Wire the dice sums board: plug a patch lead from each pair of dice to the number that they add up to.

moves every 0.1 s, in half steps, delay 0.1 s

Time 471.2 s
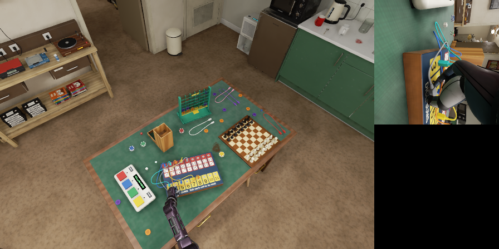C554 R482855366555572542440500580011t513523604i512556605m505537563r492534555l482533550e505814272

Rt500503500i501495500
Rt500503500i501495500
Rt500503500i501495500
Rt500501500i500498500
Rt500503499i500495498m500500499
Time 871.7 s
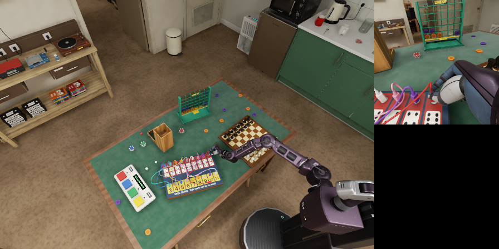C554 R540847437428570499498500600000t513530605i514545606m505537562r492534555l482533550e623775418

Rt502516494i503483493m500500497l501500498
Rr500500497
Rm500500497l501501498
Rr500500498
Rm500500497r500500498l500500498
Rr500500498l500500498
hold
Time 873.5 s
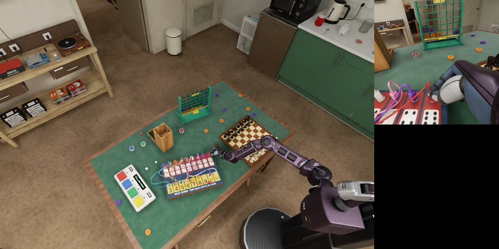C554 R541849437427569499499500600000t515531604i514542605m505536557r492535550l482533546e623777417

Rm500500501r500500501l500500501
R495508495t498504499i500498499m500500502r500500502
R499496496t498496499i499507500m500500504r500499504l500500502
R512478497t498491500i499513500m500500504r500499504l500500503
R529456499t499490500i499513500
R541426499i499510500
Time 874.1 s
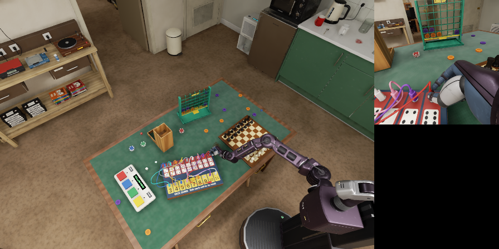C554 R542847437428570499498500600004t513526604i513551605m505536561r492534555l482533549e624776418

R541412499t500497500i499504500
R531412498
R518426497
R510452497
hold
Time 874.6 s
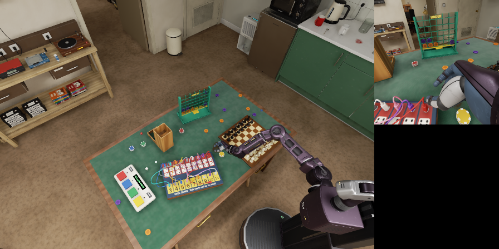C554 R549828437428570499498500600012t513521604i512557605m505536562r492534555l482533549e636764427

hold
hold
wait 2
R501468498
R501436498
R499402498
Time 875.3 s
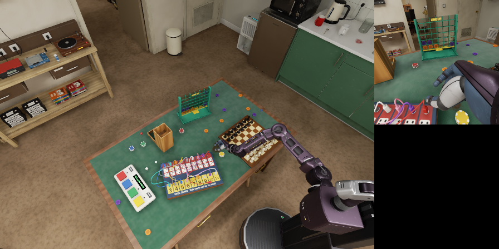C554 R549825437428570499499500600012t513521604i512557605m505536562r492534555l482533549e637763427

R501390498
R499396498
R501416498
R499450498
hold
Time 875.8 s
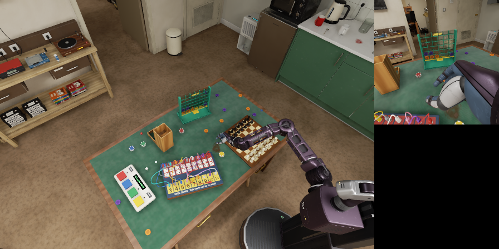C554 R549803437428570499498500600012t513521604i512557605m505536562r492534555l482533549e643756430

hold
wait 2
R501500496
R499502490496500501500
R499508480486500504500
R497514466474500505500
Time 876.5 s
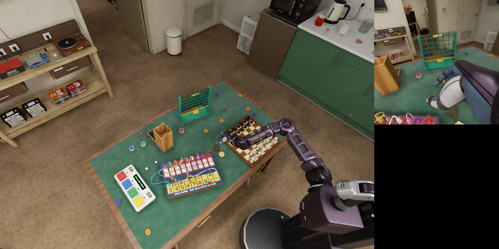C554 R549802436428569498498502600012t513521604i512557605m505536562r492534555l482533549e644755430

R495522452462500506500
R493526436450500507500
R491526422440502508500
R492524407427504507500
R494516392417506508500
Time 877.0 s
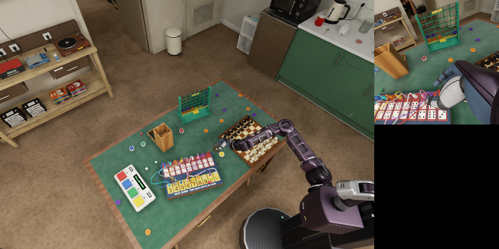C554 R547807424425562477498533594012t513521604i512557605m505536562r492534555l482533549e643757430

R495506381405508509500
R496494377396514507500
R495478375387518503500
R495460375378522500500
R496442383372526495500
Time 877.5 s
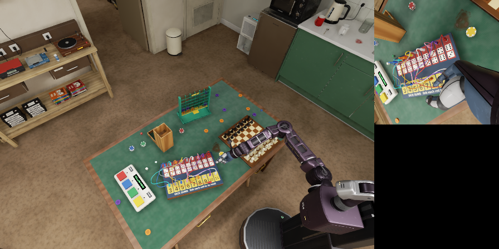C554 R545807396418526449502590543012t513522604i512557605m505536562r492534555l482533549e642761430

R496428400367532490500e502532499
R495416419361536485500e509536502
R493410442357538478500
R491408465354540473500
R489418489354540467500
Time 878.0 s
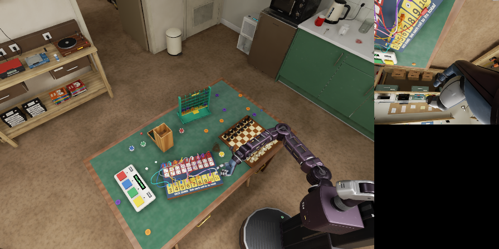C554 R543788375405486471507578438012t513522604i512557605m505536562r492534555l482533549e642767429

R489428511353542461500
R489444528354542456500
R491464542357542453500e513534501
R494486547362540450500e512538499
R499510550368538448500e516538500
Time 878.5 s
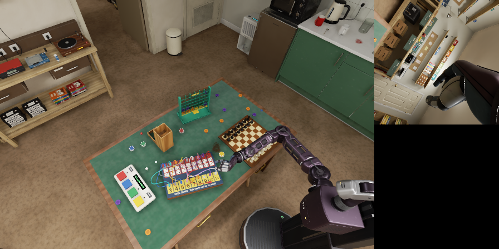C554 R540774379402512513484471406012t513522604i512557605m505536562r492534555l482533549e644773429

R506524546376538446500e516530500
R515540540384536444500e518530499
R522550529391534442500e516524500
R527556517398532445500e516522500
R533556508409530446500e516520500
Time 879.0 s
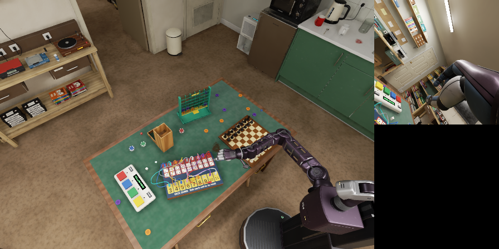C554 R543782390423564500437425479012t513522604i512557605m505536562r492534555l482533549e648781429

R539554498418526448500e516516500
R542550493429524451500e515512500
R542544487440520454500e513510501
R541538485447516458500e512510499
R537530484457514462500e510510499
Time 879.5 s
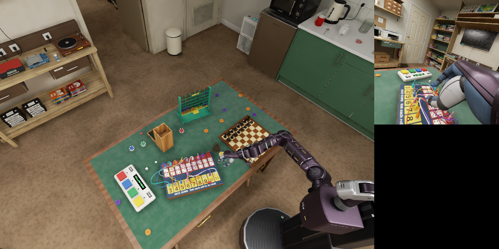C554 R552796389451580464414464536012t513522604i512557605m505536562r492534555l482533549e651785429

R533524485465510468500e508506500
R527516484475508476500e506504500
R520510489483506482500e504502501
R512506493489502489500
hold
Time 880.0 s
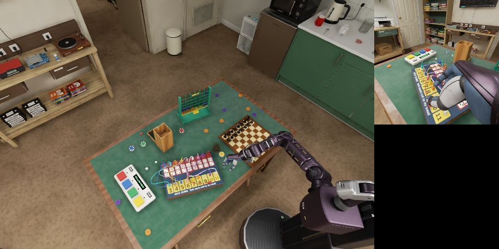C554 R560801385467577446413497549012t513522604i512557605m505536562r492534555l482533549e653786429

hold
hold
R499530496
R499562496
R501596498
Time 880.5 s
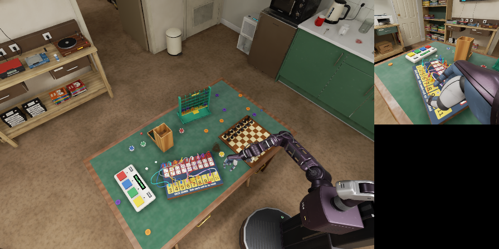C554 R561803385469576444413500549012t513522604i512557605m505536562r492534555l482533549e653787429

R502610499
R501622498502502499500
R499618498
R499602496
R501580498
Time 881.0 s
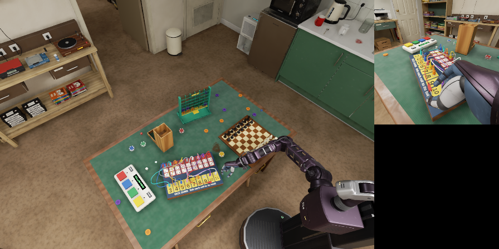C554 R561828385469577444413500549012t513522604i512557605m505536562r492534555l482533549e657797426

R501546498
hold
R499502498
hold
hold
hold
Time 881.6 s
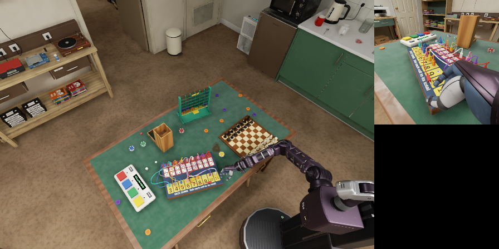C554 R561840385468577444413500550012t513522604i512557605m505536562r492534555l482533549e658802423

hold
R501490498e501486504
R501474498e501470504
R500454500e501454504
R500442500e501448504
R499444498e501450502
R501450498e502452501
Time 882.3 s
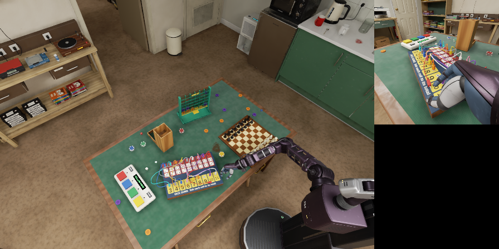C554 R561832385468577444413500550012t513522604i512557605m505536562r492534555l482533549e658795423

R501454498e502452499
R501460498e502454499
R499472498e501464498
hold
hold
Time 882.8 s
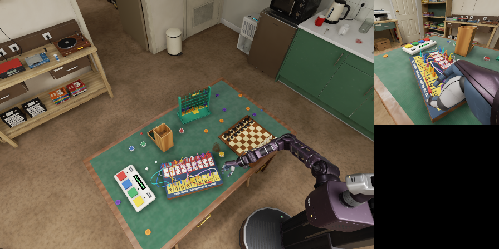C554 R561822385468577444413500550012t513522604i512557605m505536562r492534555l482533549e658784423

hold
hold
hold
hold
B502503499
B504507497
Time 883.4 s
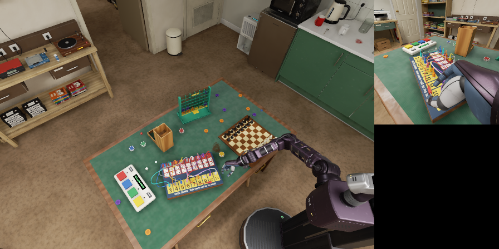C554 R561822385468577444413500550012t513522604i512557605m505536562r492534555l482533549e658784423

B508513494
B511518492
B514523489
B517528487
B521533485
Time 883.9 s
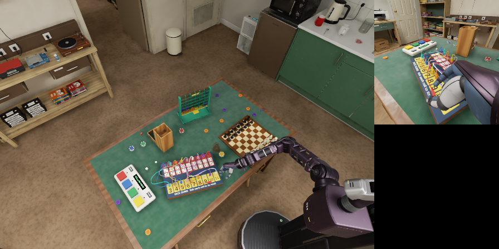C554 R556822380466577445415500552012t513522604i512557605m505536562r492534555l482533549e654784415

B524537483
B527542481
B529546479
B531550477
B534553475
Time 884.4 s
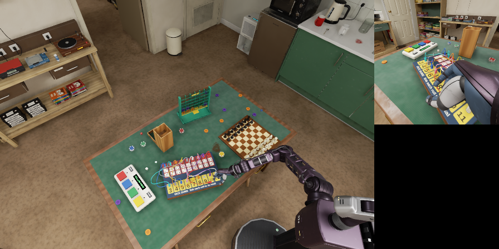C554 R545822370463577448418500557012t513522604i512557605m505536562r492534555l482533549e646784401

B536556474
B538559473
B539561472
B540562472
B541564471
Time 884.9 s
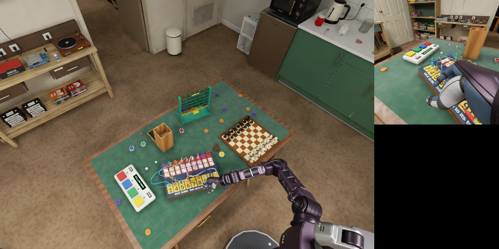C554 R527822357458577451424500565012t513522604i512557605m505536562r492534555l482533549e631784379

B542566469
B543567469
B543566470
B543566470
B541564470
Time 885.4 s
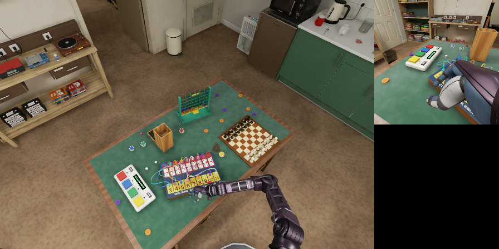C554 R505822344453577456431500573012t513522604i512557605m505536562r492534555l482533549e611784354

B541564470
B540562471
B539560472
B537558473
B536556475
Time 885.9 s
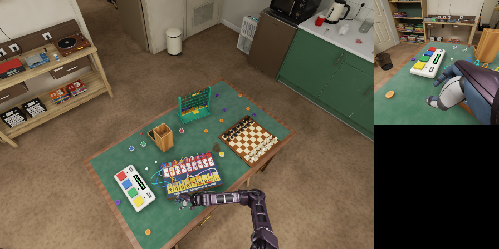C554 R484822334449577461439500579012t513522604i512557605m505536562r492534555l482533549e590784333

B534553476
B531549477
B528544480
B526541481
B523537483
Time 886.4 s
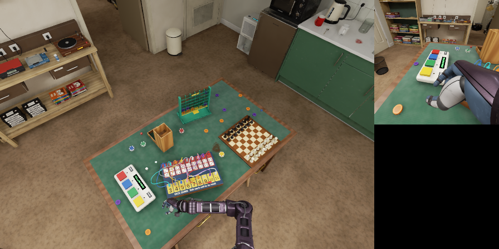C554 R465822327446577466446500584012t513522604i512557605m505536562r492534555l482533549e568784316

B519532485
B516526488
B514522490
B511517493
B507512495
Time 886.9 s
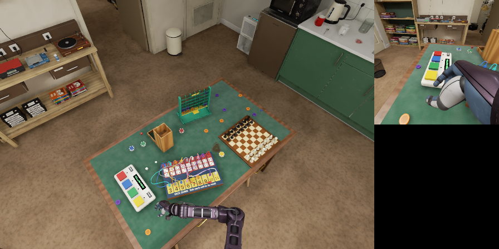C554 R456822325445577468450500587012t513522604i512557605m505536562r492534555l482533549e560784309

hold
hold
hold
hold
hold
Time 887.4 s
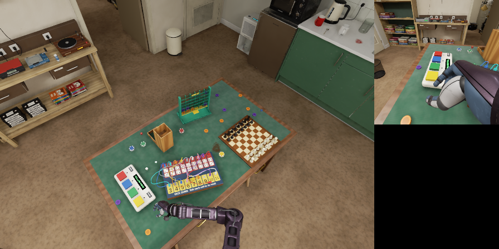C554 R455822325444577468450500587012t513522604i512557605m505536562r492534555l482533549e557784308

R499500498501500498500
R515502510504502491500
R535506524506504482500
R554510537509506473500
R562512546512506466500
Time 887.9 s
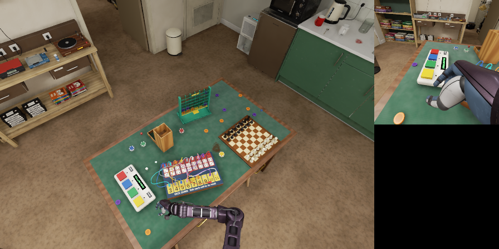C554 R459823327450581471452502588012t513522604i512557605m505536562r492534555l482533549e558782309

R567512550515508463500
R567514550515508463500
R569516548515508463500
R569516550512508461500
R569514550512508461500
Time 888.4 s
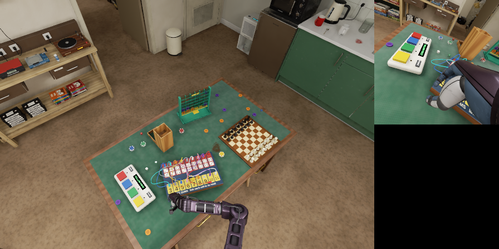C554 R476827340475595483459505591012t513522604i512557605m505536562r492534555l482533549e562775311

R569516550512508461500
R567516550514508461500
R567516550514508461500
R567516548515508463500
R567516548513508463500
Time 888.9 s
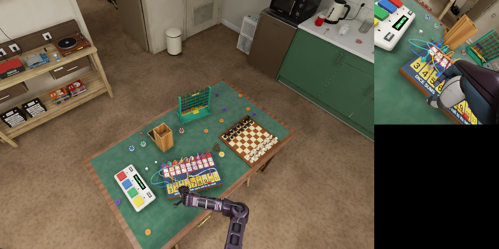C554 R493831353505600494467507594012t513522604i512557605m505536562r492534555l482533549e562772312

R567516550513508463500
R567518550514508461500
R567518550514508461500
R567518550514508461500
R569518550514508461500
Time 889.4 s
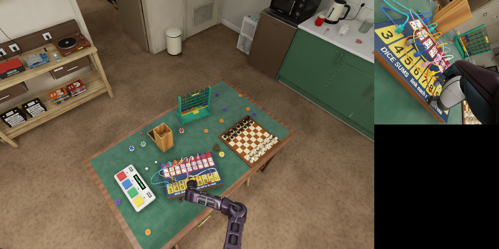C554 R512836367538592504476505597012t513522604i512557605m505536562r492534555l482533549e560773312

R567518550515508463500e478510504
R567518550513508463500
R565518549513506465500
R556516541512506468500
R544512532510504475500
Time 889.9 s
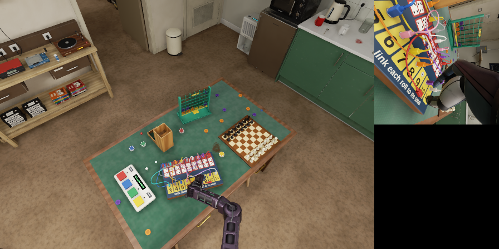C554 R528839378562578510482502598012t513522604i512557605m505536562r492534555l482533549e555776313

R525506516507502486500
R510502506
hold
R499498498500500500500
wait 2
R508520500
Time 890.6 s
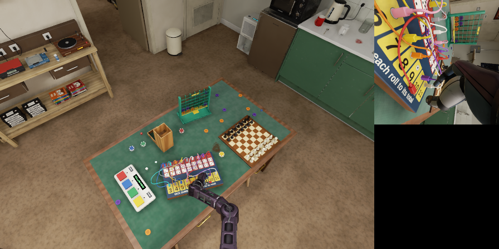C554 R533841382569572511484500599012t513522604i512557605m505536562r492534555l482533549e552778313

R517542502500498500500
R517556502
R509552502
R502542499
R499532498
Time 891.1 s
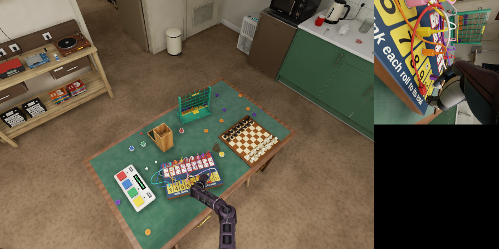C554 R535850382569572512483500599012t513522604i512557605m505536562r492534555l482533549e549783311

R499518498
hold
hold
Rt500505500i500495500
hold
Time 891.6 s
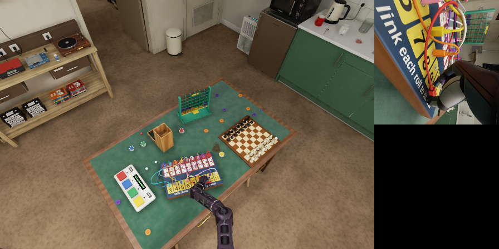C554 R535854383569572512483500599012t513522604i512557605m505536562r492534555l482533549e546785310

Ri501495500
Rt500504500i501495500
Ri501495500
Rt500503500i500495500
Rt500501500i500498500
